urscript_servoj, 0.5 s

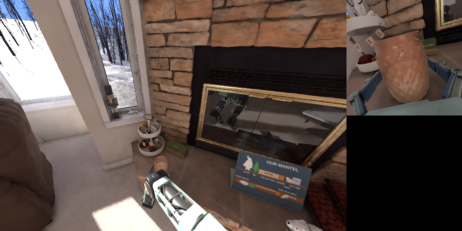R joints -37 107 6 62 -132 81 -13, 633 238 58, 98 -19 -10, -19 -98 2, 138. Torso joints 98. Base. Head 0 31. Camera 10 135 942, 86 0 -51, 0 -100 0
servoj([-0.6485, 1.8622, 0.1023, 1.0771, -2.3098, 1.4054, -0.2338])
rq_move(1)
set_torso([0.098])
set_base([0.000, 0.000, 0.0000])
set_head([0.0008, 0.5402])

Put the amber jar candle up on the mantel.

servoj([-0.6496, 1.8657, 0.1026, 1.0713, -2.3065, 1.4054, -0.2372])
rq_move(118)
set_base([0.000, 0.000, -0.0001])
